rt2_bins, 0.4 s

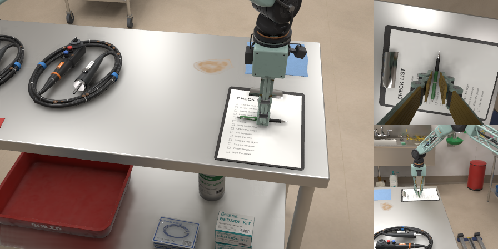R 690 -734 28, 0 0 -100, -100 -1 0, 20. Base. Camera -272 -725 821, 74 16 -66, 19 -98 -3

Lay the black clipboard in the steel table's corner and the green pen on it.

0 128 128 169 129 129 128 167 128 128 128
